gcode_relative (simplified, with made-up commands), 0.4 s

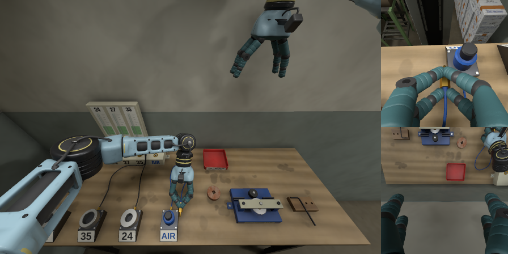R 532 -205 457, 0 0 -100, 0 100 0, 112, tips 19 -66 131, 19 66 131, -19 66 131, -19 -66 131. L 314 32 61, -67 7 -74, 8 100 2, 0, tips 19 4 130, 19 -6 131, -19 -7 131, -19 10 131. Base. Camera 139 -2 580, 75 -1 -66, -1 -100 0

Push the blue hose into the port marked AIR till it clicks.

T2 G91 G1 X24.2 Y2.7 Z12.8 A-1.5 B-8.2 C-1.3 S0.0
T2 M100 (thumb) 0.0 -4.1 -3.3
T2 M100 (index) 0.0 5.2 -5.0
T2 M100 (middle) 0.0 5.3 -5.2
T2 M100 (ring) 0.0 -4.8 -4.5
